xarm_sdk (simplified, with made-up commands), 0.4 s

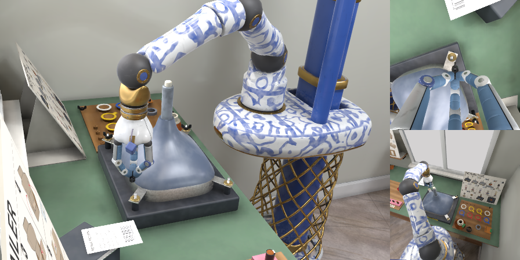R 571 282 129, 0 -1 -100, 66 -76 0, 0, tips 0 -8 146, 7 4 145, -4 3 145. Base. Camera 819 1152 711, -37 -81 -46, -92 38 8
arm.set_servo_cartesian([571.2, 281.7, 128.7, 179.7, 0.4, 41.0])
arm.set_gripper_position(0)
arm.move_thumb(0.0, -8.1, 145.6)
arm.move_index(6.8, 4.2, 145.4)
arm.move_middle(-4.5, 2.6, 145.0)
base.move(0.0, 0.0, 0.0)

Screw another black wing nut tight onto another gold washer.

arm.set_servo_cartesian([568.3, 292.5, 122.7, 180.2, 0.3, 43.5])
arm.move_thumb(0.0, 0.8, 140.7)
arm.move_index(-4.2, -4.6, 137.5)
arm.move_middle(3.3, -1.4, 140.2)
base.move(0.1, -0.1, 0.0)
